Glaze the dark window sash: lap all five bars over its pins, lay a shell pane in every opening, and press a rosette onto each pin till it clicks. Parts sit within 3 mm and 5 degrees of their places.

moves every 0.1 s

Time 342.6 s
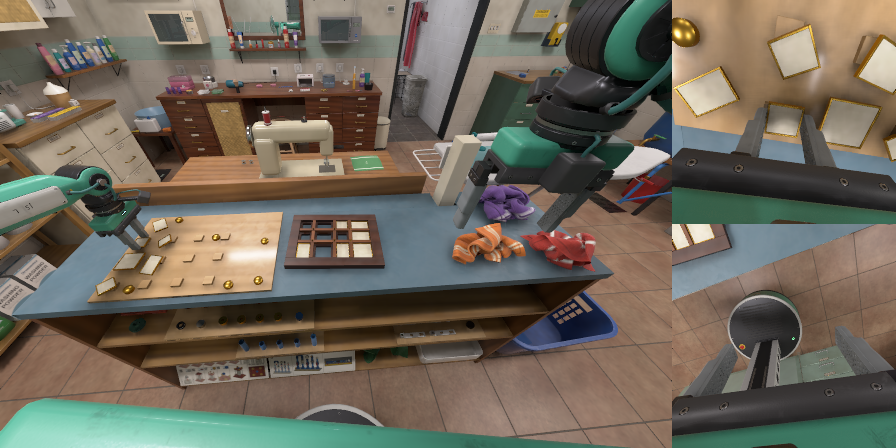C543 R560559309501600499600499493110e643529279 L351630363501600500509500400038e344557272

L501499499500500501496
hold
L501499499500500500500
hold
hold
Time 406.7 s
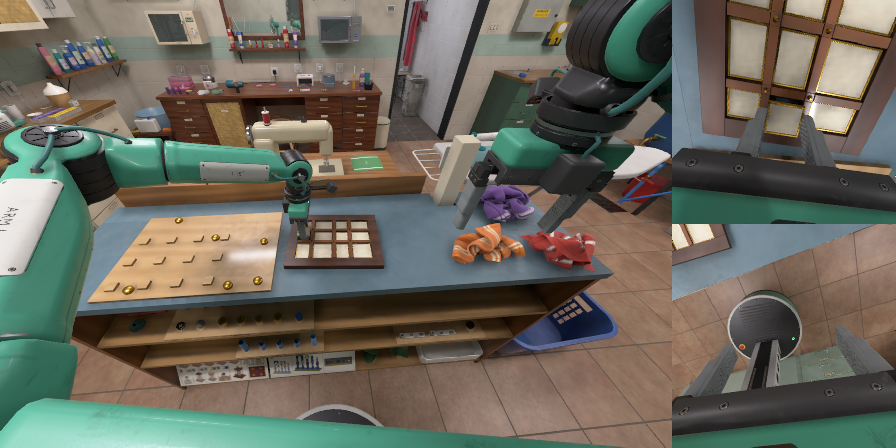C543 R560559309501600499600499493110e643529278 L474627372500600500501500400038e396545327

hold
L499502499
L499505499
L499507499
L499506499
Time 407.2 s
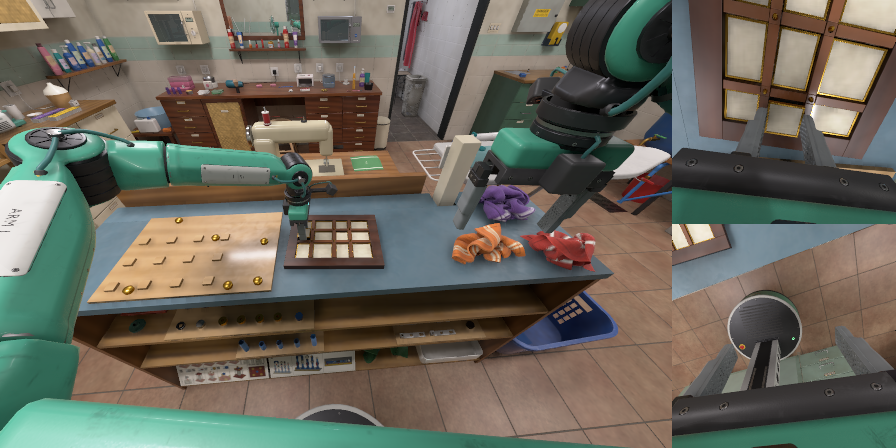C543 R560559309501600499600499493110e643529278 L474629372500600500501500400038e396546328

L500505499
L500503499
hold
L499500499
hold
L499499499
L499499499500500500510
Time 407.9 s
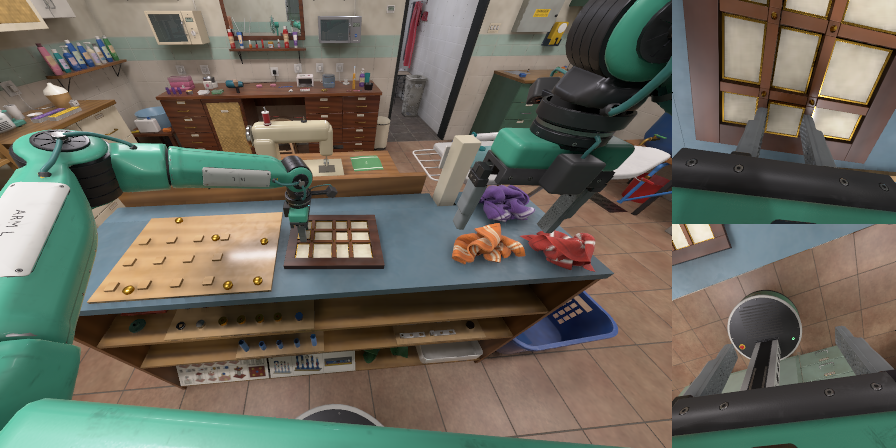C543 R560559309501600499600499493110e643529278 L474631372500600500501500400038e397547328

L499499499500500500507
hold
L500499499
hold
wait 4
L499487499
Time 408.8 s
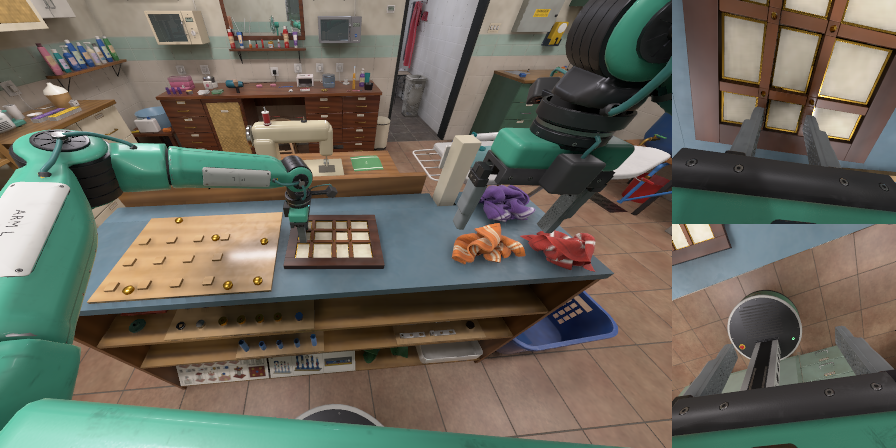C543 R560559309501600499600499493110e643529278 L474630372500600500501500400045e397547328

L498477499
L490478498
L480488495500499500489e486493492
L465494493500498500500e473495485
L453497491500497500500e464498479
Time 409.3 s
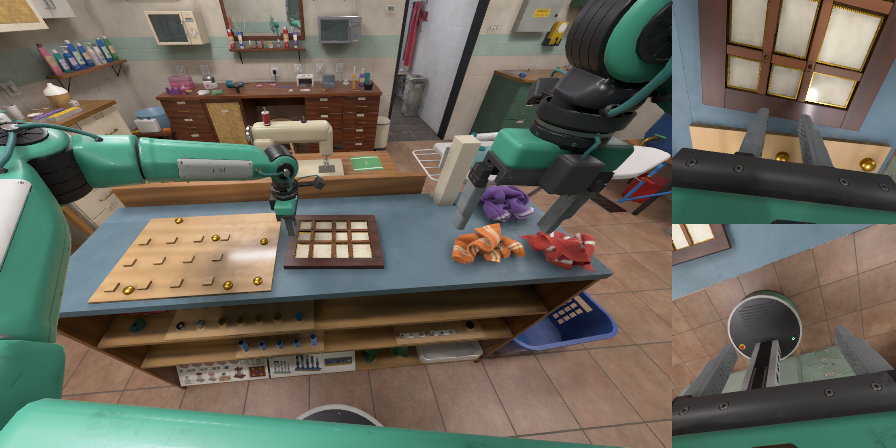C543 R560560309500600499600499493110e643529278 L463623370500600500503500400034e389543323

L447501490500496500500e461503476
L451503491500496500500e466504477
L463505493
L476506495500499501500
L488504497
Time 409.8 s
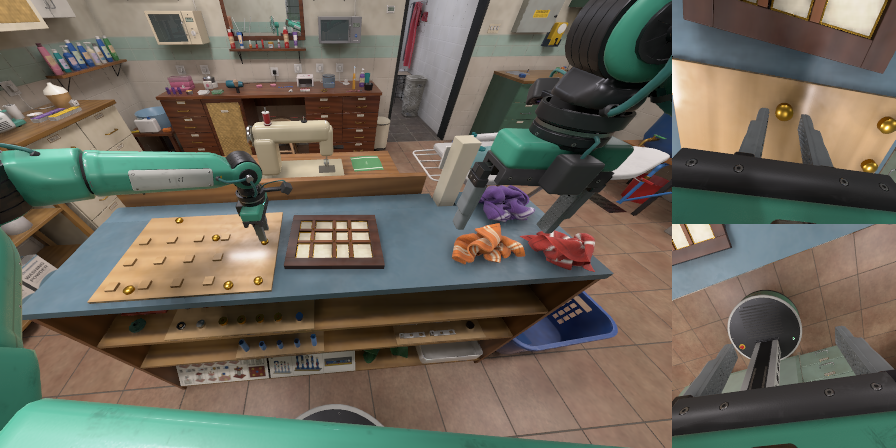C543 R560559309501600499600499493110e643529278 L444625367500600500508500400034e373544313

hold
hold
hold
L499506498
L498513498
L498516498500499500500
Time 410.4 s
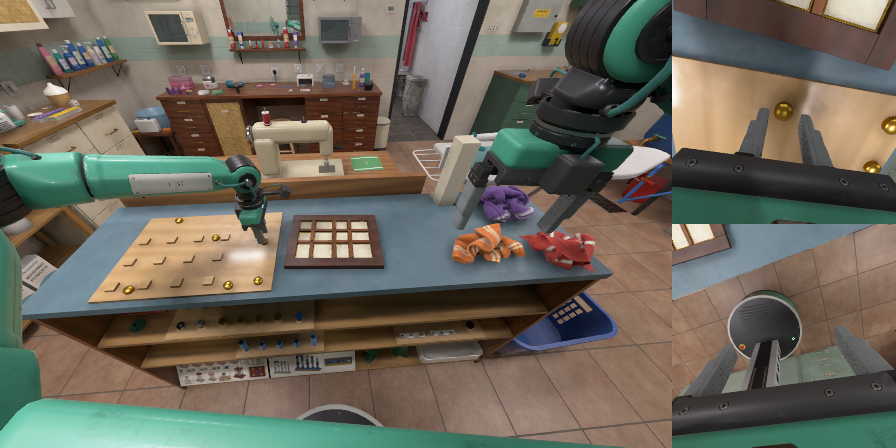C543 R560559309501600499600499493110e643529278 L443628367500600500508500400034e373546313

L500512500
L501507499
L500503499
hold
hold
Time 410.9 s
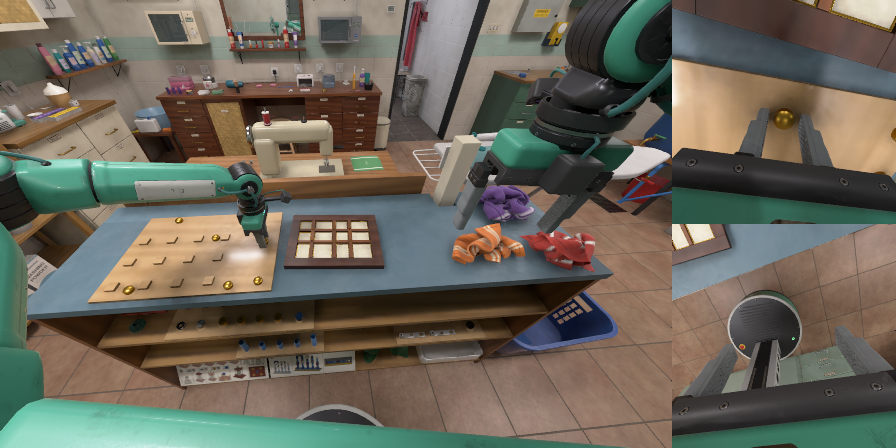C543 R560559309501600499600499493110e643529278 L443632367500600500509500400034e373548313

L500499499500500500466
hold
hold
hold
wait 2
L500487499
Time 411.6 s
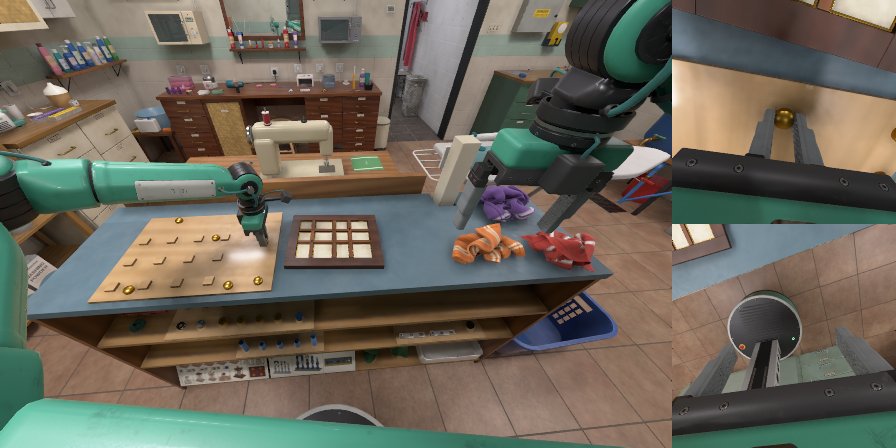C543 R560559309501600499600499493110e643529278 L443632367500600500509500400021e373548313

L501476499
L506476500
L513485501e509491506
L523488504e518492513
L533488505e524493517
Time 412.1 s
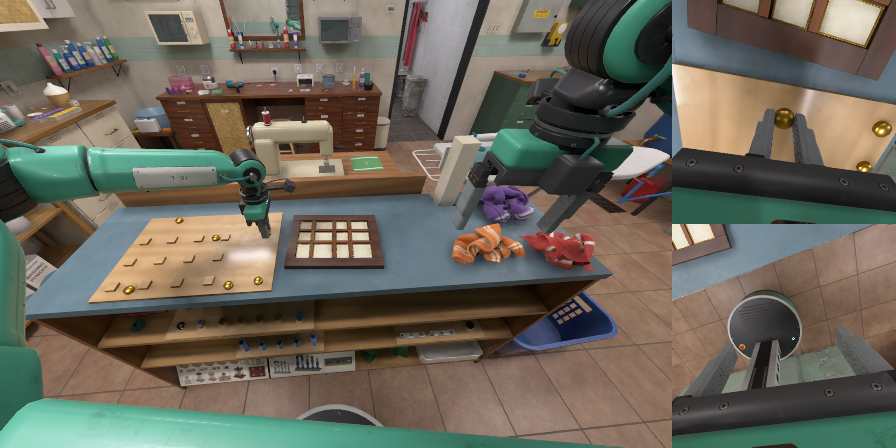C543 R560560309501600499600499493110e643529279 L448623368500600500509500400021e376543315

L542488506e533494522
L548488508e539494524
L551490508e541495523
L551492508
L551495508
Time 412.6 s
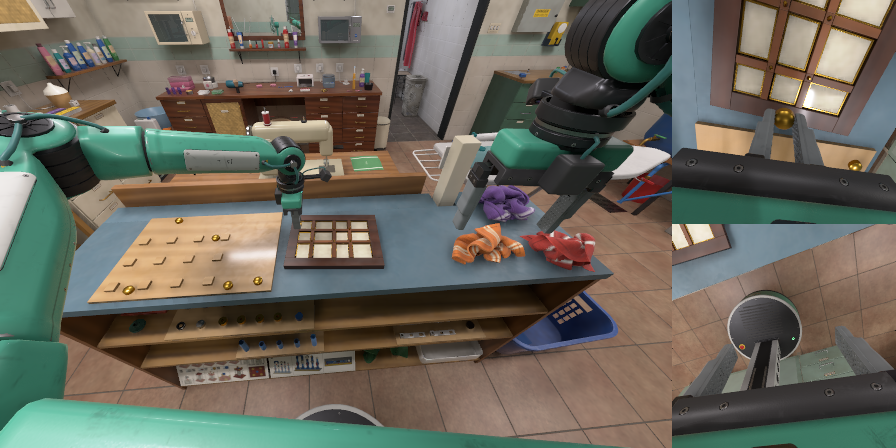C543 R560560309501600499600499493110e643529278 L473618372499600500509500400021e395540326

L550497508
L550499508
L549500508
L544502507
L537503506
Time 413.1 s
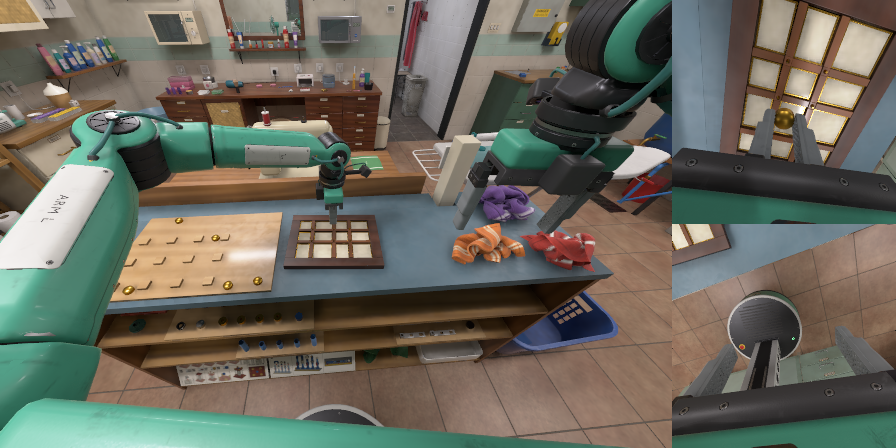C543 R560560309501600499600499493110e643529278 L498618377499600500509500400021e418542334

L528504504e529505505
L521505503e524506504
L513505502500500499500e517505503
L508504500
hold
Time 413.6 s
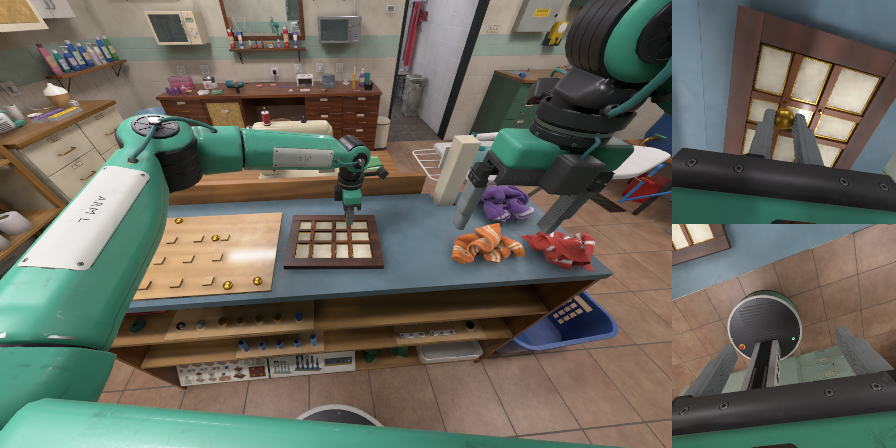C543 R559560309501600499600499493110e643529278 L508621379500600500509500400021e429544336

hold
L499499499
hold
L499500499
L500506499
L500513499
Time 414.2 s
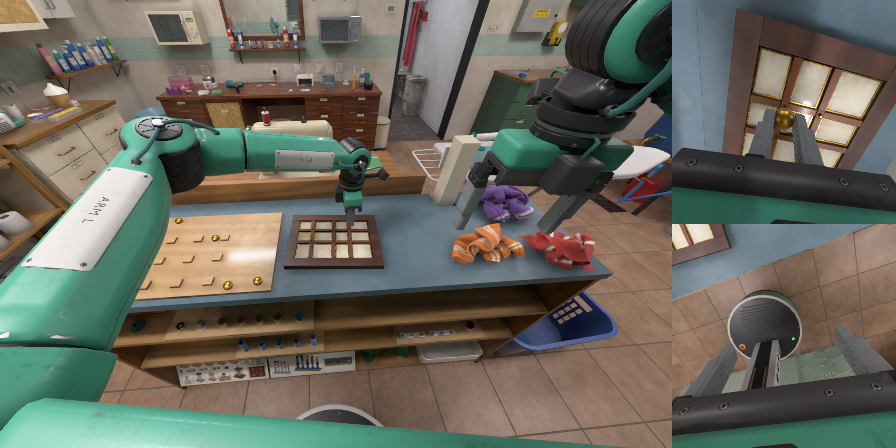C543 R560560309501600499600499493110e643529278 L509623379500600500509500400021e429545336

L500515499
L499513499
L498510499
L498507499
L499505499
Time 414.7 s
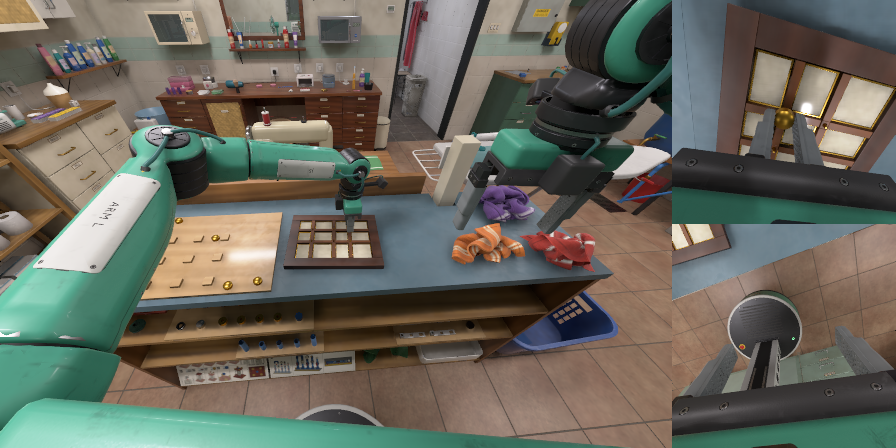C543 R560560309501600499600499493110e643529278 L509629379500600500509500400021e430549336

L499504499
hold
hold
L499501499500500500510
hold
hold
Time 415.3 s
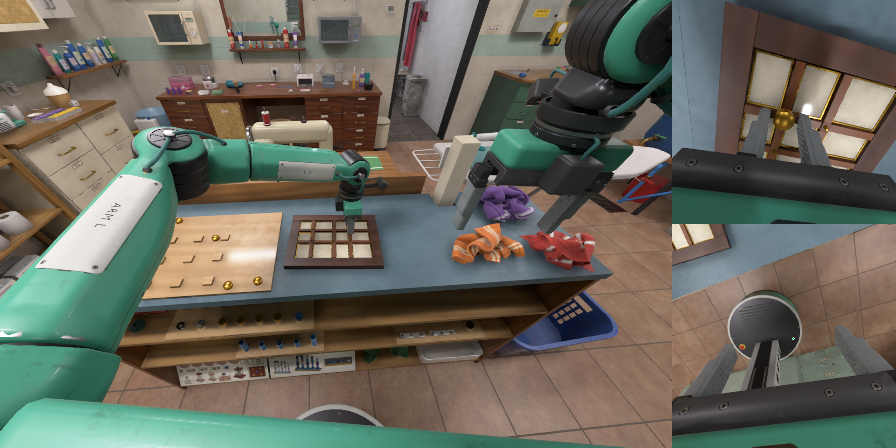C543 R560560309501600499600499493110e643529278 L509630379500600500509500400031e430549337

hold
L499494499
L500486499
L500485499500500500469
L500491499
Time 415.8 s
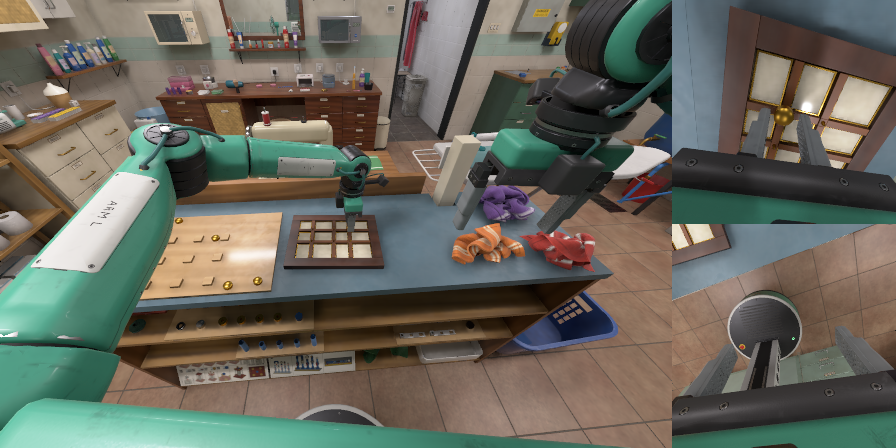C543 R560560309501600499600499493110e643529278 L510626379500600500509500400023e430548336

hold
hold
L499502499
L499506499
L499511499
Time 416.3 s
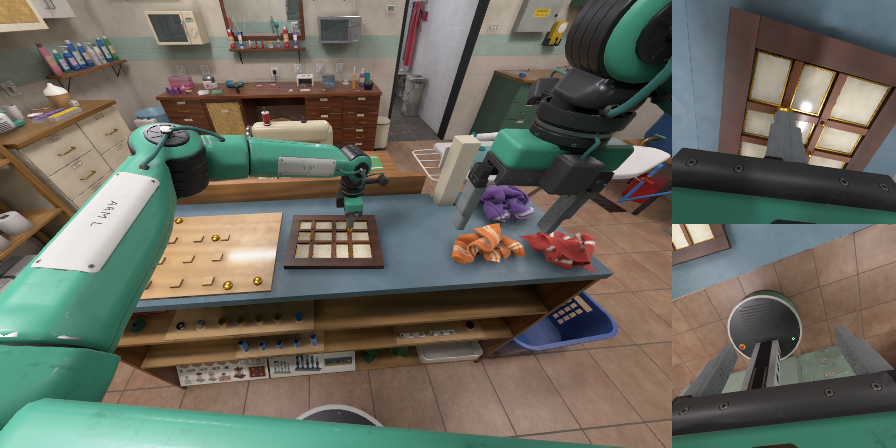C543 R559560309501600499600499493110e643529278 L510627379500600500509500400000e430548336

L499515499
L499518499
hold
hold
L498496499499500500534
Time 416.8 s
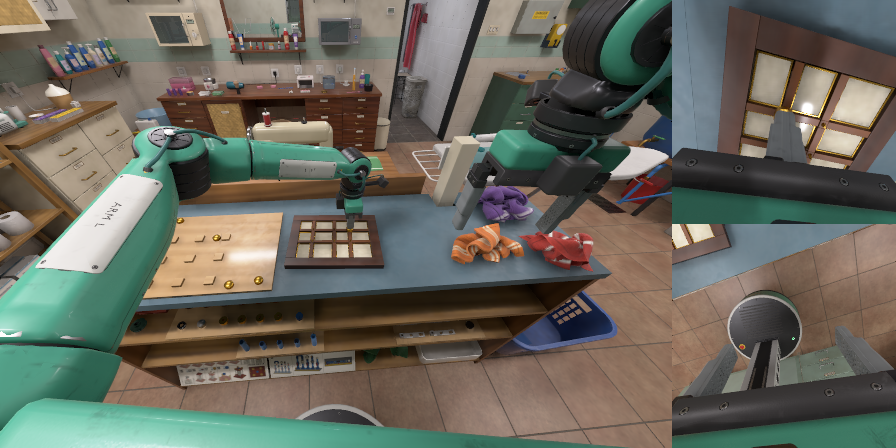C543 R560560309501600500600499493110e643529280 L510628380500600501509501400000e431549338

L498477498
L494471495
L488478489
L479489483
L472492480
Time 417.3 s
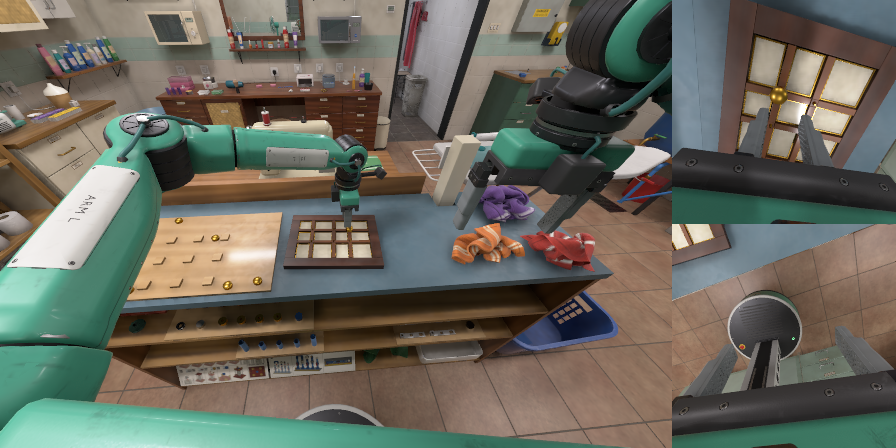C543 R559559309501600499600499493110e643529278 L505619376500600500509500400034e424543335

L465494475e463488491
L461494471500500500500
L458495468
L457497467
L457500468
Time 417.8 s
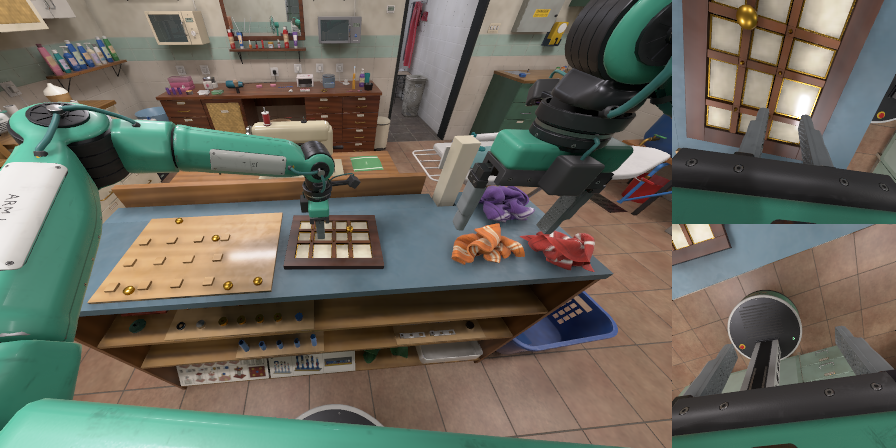C543 R560560309500600499600499493110e643529278 L486617361500600500509500400034e401538328

L458501469
L458503468e460498478
L458505468500500501500
L458506468
L459507469
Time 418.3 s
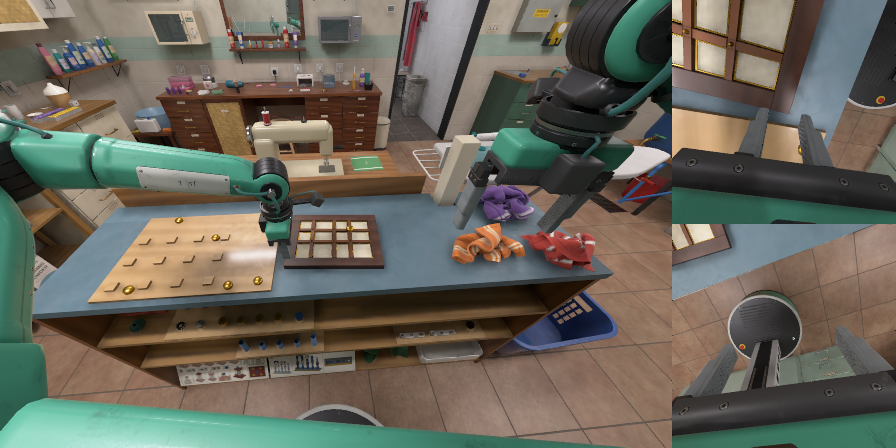C543 R560559309501600499600499493110e643529278 L464619345500600501509501400034e380537316

L462509472
L469509476
L476508481
L482507486
L488506491e490502491
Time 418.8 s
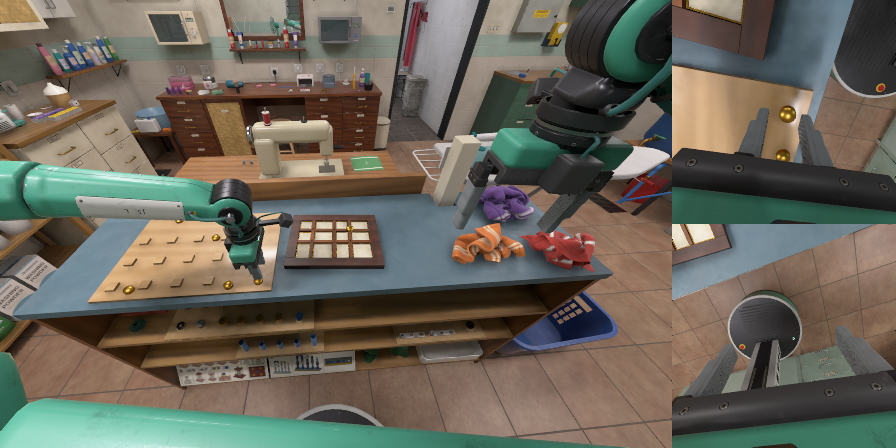C543 R560559309501600499600499493110e643529279 L449623334500600500509500400034e365542304

L493505494
L497502497
hold
hold
L500507499
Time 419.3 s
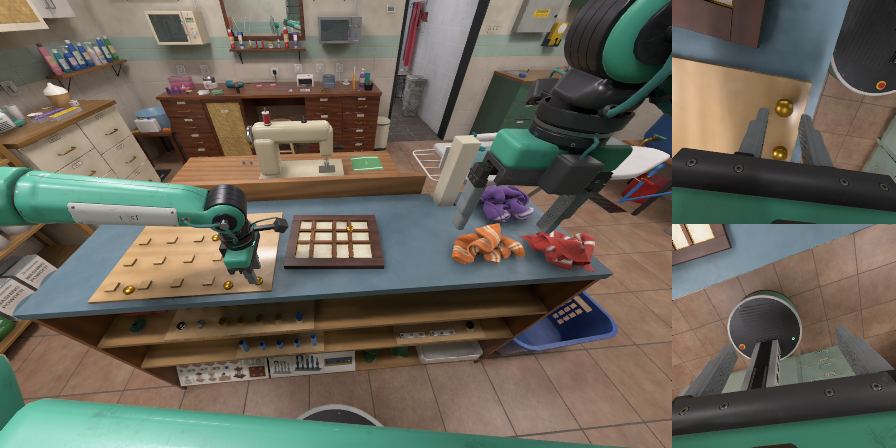C543 R560560309501600499600499493110e643529279 L447625332500600500509500400034e364542303

L500515499
L500517498
L500513499
L500507499
L500503499
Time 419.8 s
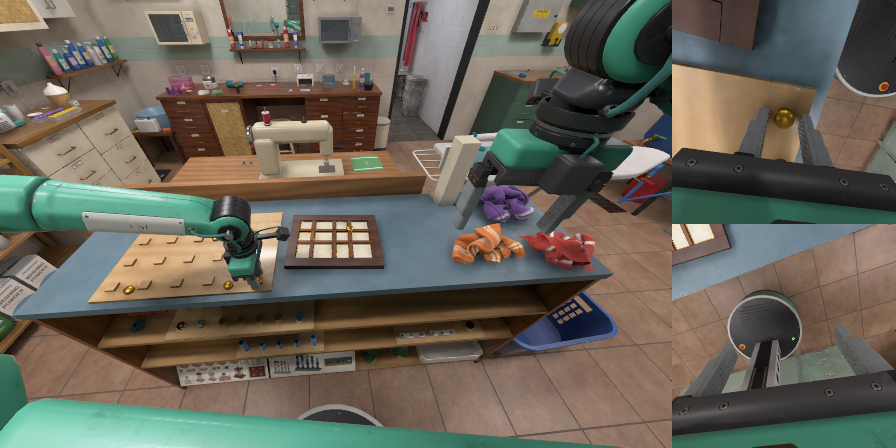C543 R560560309501600499600499493110e643529278 L447632332500600500509500400034e364545305

hold
hold
L500499499500500500466
hold
hold
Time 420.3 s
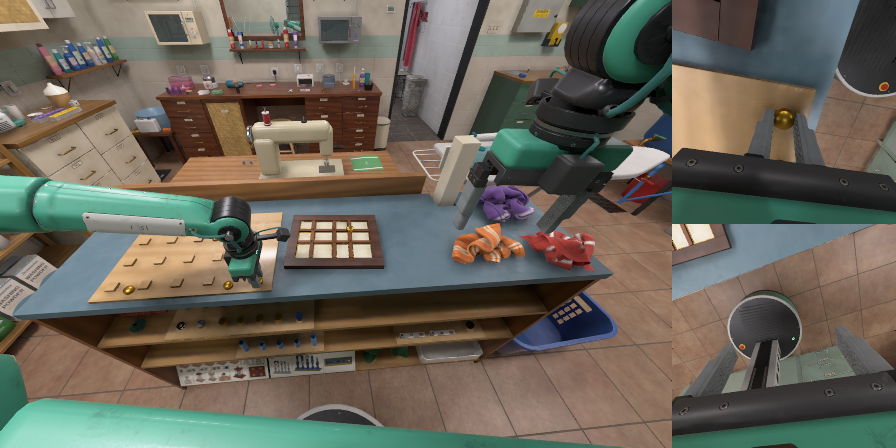C543 R560560309501600499600499493110e643529279 L447632332500600500509500400022e364546305

hold
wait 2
L500488499
L501477499
L506477502e503488501
L512484506e511489509
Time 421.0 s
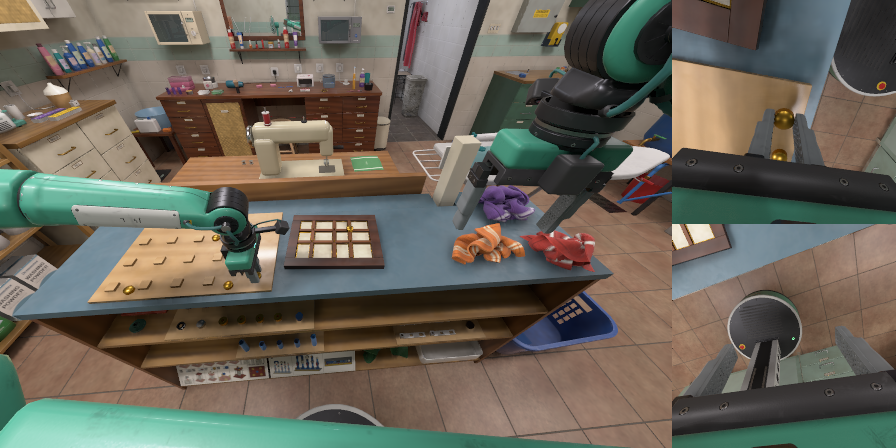C543 R560560309501600499600499493110e643529279 L448626332500600500509500400022e365543304

L522488512e522490519
L531488516e529491525
L540488521e536492530
L545489523e541493531
L548491524e544494530
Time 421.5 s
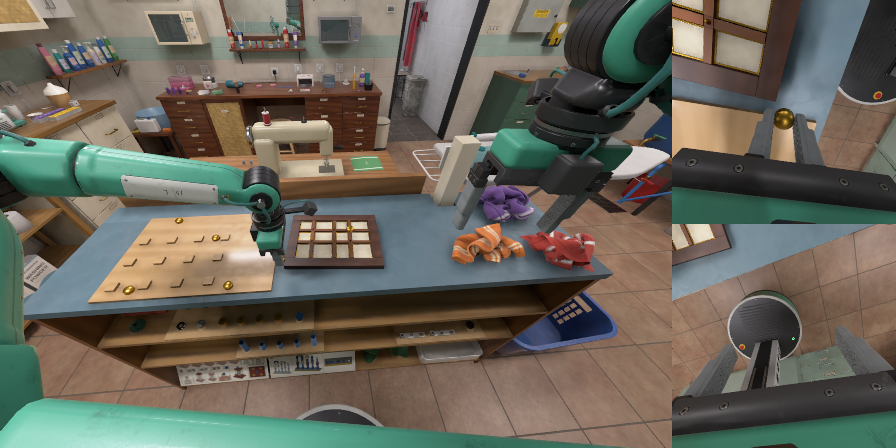C543 R560560309501600499600499493110e643529278 L465620342499600499509499400022e380538316

L548492525501501499500e547498528
L548495526e546499525
L547497525
L547499525
L546501525
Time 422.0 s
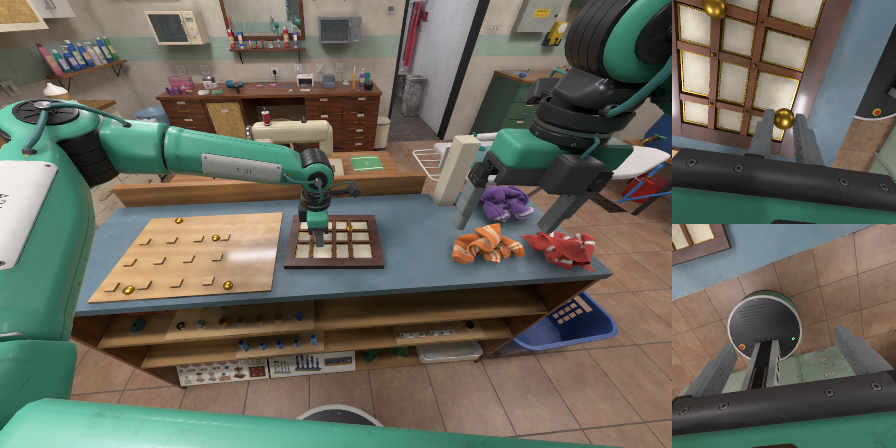C543 R560560309501600499600499493110e643529278 L490618356500600500508500400022e405537329

L541503522
L535504519
L527504515
L520504511500500499500
L512505506
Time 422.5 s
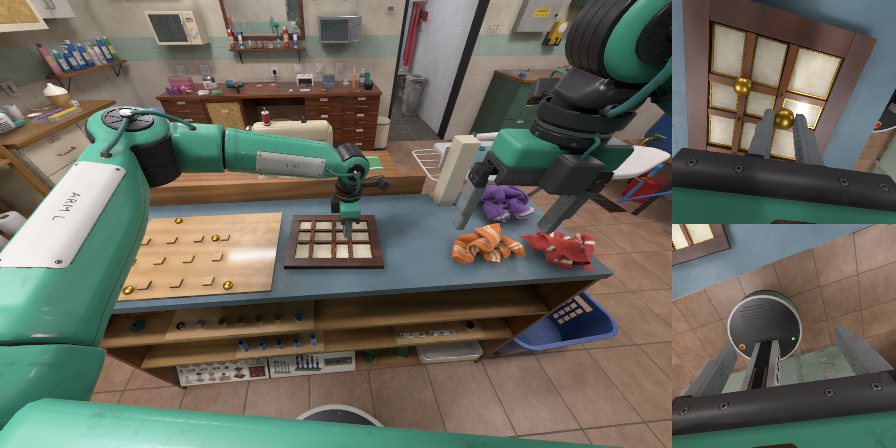C543 R560560309501600499600499493110e643529278 L507620365500600500508500400022e422542335

L506504503
L502502501
hold
hold
hold
L499507500
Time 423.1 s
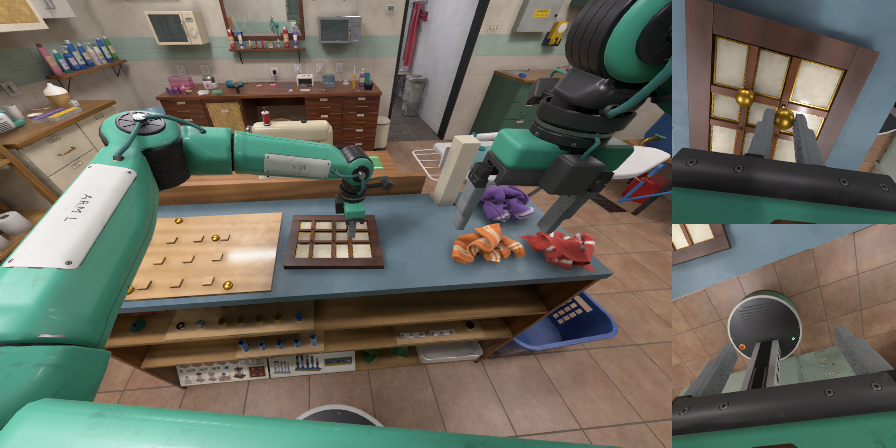C543 R560560309501600499600499493110e643529278 L510621366500600500508500400022e425543335

L499514500
L500516499
L500512499e504504501
L499509499e504503501
L499506499
